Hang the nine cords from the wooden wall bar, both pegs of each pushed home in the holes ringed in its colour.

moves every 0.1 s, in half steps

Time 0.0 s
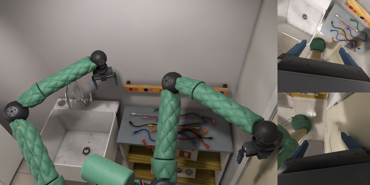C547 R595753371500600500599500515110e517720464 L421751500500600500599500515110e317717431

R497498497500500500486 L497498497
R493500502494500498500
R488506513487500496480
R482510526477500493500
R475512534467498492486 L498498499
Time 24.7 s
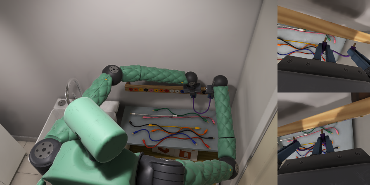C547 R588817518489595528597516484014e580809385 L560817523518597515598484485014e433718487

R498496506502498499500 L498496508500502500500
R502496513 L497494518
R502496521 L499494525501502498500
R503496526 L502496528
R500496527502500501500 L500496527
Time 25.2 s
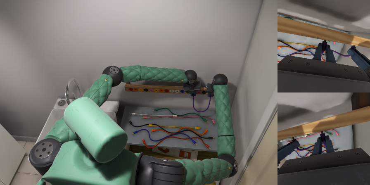C547 R589817522490595529598515485014e580807388 L560816527518597514597484484014e434720486

R501496525 L499498529502500499500
R499496516 L499498518
hold
R500498508 L499498510
R500498506 L498498506
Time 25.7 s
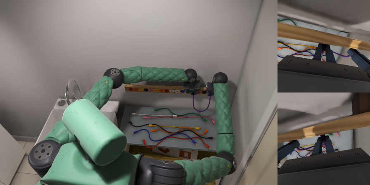C547 R589816524489595528598516485014e579806391 L561816529518597514597484484014e435722485

R499498504 L499498504
R499498502 L498498501
R498498499 L496498499502500501500
R497498497502500499514 L497498497502500501514
hold
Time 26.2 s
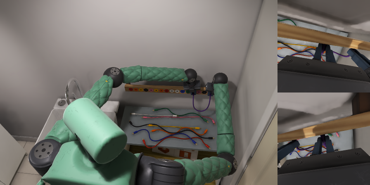C547 R589817524489595529598516485014e579807390 L561816529518597514597484484014e435721486

L497498497
hold
hold
hold
hold
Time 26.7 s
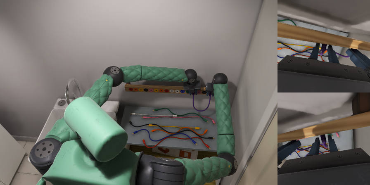C547 R589817524489595529598516485028e579807389 L561817529518597515597484484028e434720486

hold
hold
hold
hold
R498488485502508499500 L492488485498492499500e513508491
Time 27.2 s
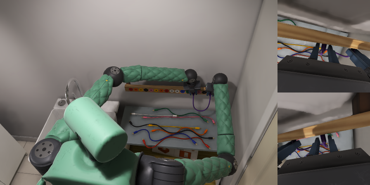C547 R589817524489595529598516485028e579807389 L561817529518597514597484484028e434721486

R498480466502516499500 L485480473499482498500e505494497
R495474448503526497500 L478474456497474497500e498482501
R492474437504534495503 L470476447497470497500e492482506
R489484428504538495500 L457484441497466497500
R488494423504538495500 L446496437495464496500
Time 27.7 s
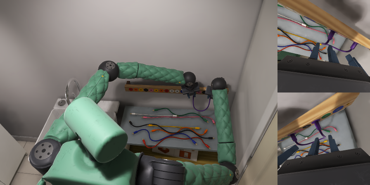C547 R588812511500594534592514462031e579814377 L555813518517597516598482507028e428711489

R487506425504538495500 L434510448495464496500
R488520429502536494500 L431526460495466496500
R487538433502538494500 L429538478497466497500
R488548442502538494503 L430546491497466497500
R488556450502536494500 L433552500497466495500
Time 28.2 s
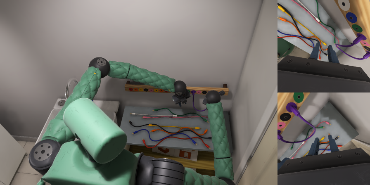C547 R585820493516593533574511433031e574823360 L538820509515597518590479538028e416708493

R490560457500536494500 L434552511497466495500
R491564462500538492500e478514491 L437554514497466495500e477538508
R490568464500538492500e450532478 L438556519497464495500e477540508
R492568466500538492500e440536484 L440558519497466495500e477544506
R490566470500536494503 L440554524499466496500
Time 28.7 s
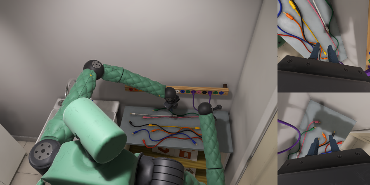C547 R583837483532591525548508412034e562832351 L522836514514597520573476565028e407714496

R492566472500536494500 L442556526499466496500
R492568477500536494500 L446554527499466496500
R493570481498538493500 L443558531502466494500
R493570489498538493500 L444558531502466494500
R496568501498538493500e455514538 L446556534502466494500
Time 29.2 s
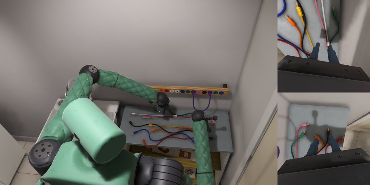C547 R582856478543589512516505401037e549839349 L507851522511596524548473584028e398724497

R498566512496538493500e459508552 L449556537502464494500
R500556527495536494500e461504572 L454554542502466494500
R500550542497536495500e460500590 L454554547501466496500
R503536553497536495500e464490604 L461548553503466497500
R503528564497538495500e466482619 L466546557504466495500
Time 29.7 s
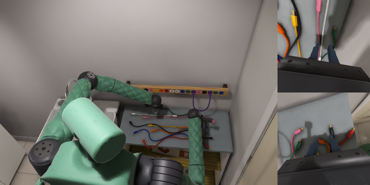C547 R582871485549587495486502401037e538840366 L496865532507596528521471593028e394736496

R505516564497536495500e471474621 L477534554504466495500
R503508559497530497500e478468613 L488522546503470497500
R501502552499522498500e485468596 L497508530503478497500
R497500539500512500500 L499502516502486499500
R497498524500508500500 L498498508
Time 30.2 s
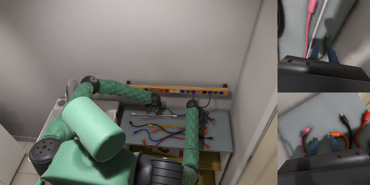C547 R584875502547586479459500409037e533834388 L493873545502595531495469595028e395743495

R498496512 L499496502501498498500
R498496506
hold
hold
hold
hold
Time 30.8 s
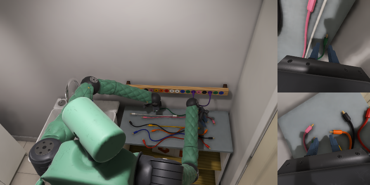C547 R584876504547586478458500409037e532833391 L493873545503595531494469595028e395743494

R500500513 L499506504501498502494
R503504530501500498500 L499516510503496503500
R505506539 L498522512503496503500
R503508539499500498500 L498522512501496502500
R502514534 L496522511501496502500
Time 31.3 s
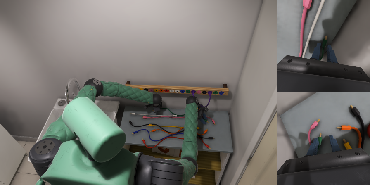C547 R585878512548585477457499409036e532830398 L493878548499595533492467594022e399747493

R501516530501500498500 L497520510503496503500
R500522515 L496514505503498503500
R499516504 L497506503501498502500
R500500500 L498500501
hold
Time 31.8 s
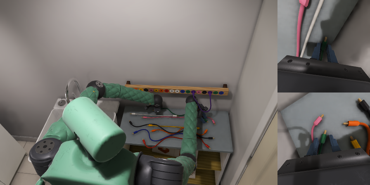C547 R586882515548585477458500409037e531827403 L493881550496594534491466594022e402750492

R496496499501500498500 L498500499502500501500
R498496499501500498463 L496500499502500501478
hold
hold
hold
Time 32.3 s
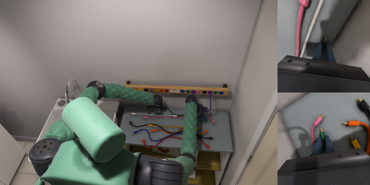C547 R585881516549584477458500409014e531827403 L493881550496594534491466593015e403750491

hold
hold
hold
hold
hold
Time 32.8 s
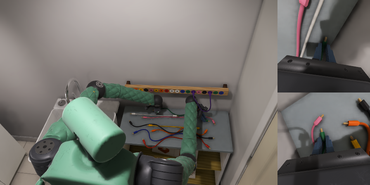C547 R585881516549584477458500409014e531827403 L493881550496594534491465593015e403750492

hold
Re484490524
Re464492529
Re450494533
Re447492536
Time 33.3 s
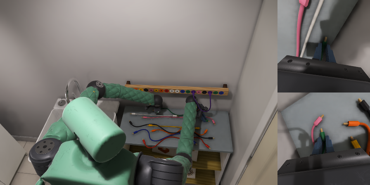C547 R586882515549584477457500410014e525828405 L493881550496594534491465593015e403750491

Re452490535
hold
hold
hold
hold
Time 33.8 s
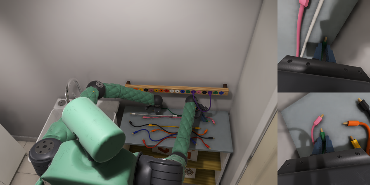C547 R585882515549584477458500409014e518828407 L493881550496594534491465593015e403750491

hold
hold
hold
hold
R474492484499492498500 L497490489498508499500
